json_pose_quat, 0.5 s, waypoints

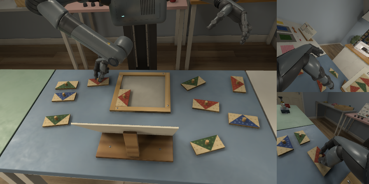R 373 -203 24, 30 -34 -89, -84 -54 -7, 0, tips 18 36 123, 25 60 124, 6 44 73, -13 40 65. L 460 312 270, 74 -50 -46, -52 -85 9, 96, tips 17 13 122, 29 -106 124, 6 -107 125, -18 -107 121. Camera 1103 20 620, -72 -4 -69, 1 100 -7
{"right": {"position": [0.373, -0.203, 0.024], "rotation": [0.079, 0.849, -0.474, 0.219], "gripper": 0.000, "thumb": [0.018, 0.036, 0.123], "index": [0.025, 0.060, 0.124], "middle": [0.006, 0.044, 0.073], "ring": [-0.013, 0.040, 0.065]}, "left": {"position": [0.460, 0.312, 0.270], "rotation": [0.177, 0.828, -0.209, 0.489], "gripper": 0.096, "thumb": [0.017, 0.013, 0.122], "index": [0.029, -0.106, 0.124], "middle": [0.006, -0.107, 0.125], "ring": [-0.018, -0.107, 0.121]}}

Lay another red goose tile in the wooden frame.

{"right": {"position": [0.378, -0.203, 0.049], "rotation": [0.079, 0.852, -0.469, 0.219], "thumb": [0.017, 0.040, 0.123], "index": [0.024, 0.054, 0.124], "middle": [0.006, 0.044, 0.069], "ring": [-0.013, 0.041, 0.061]}}
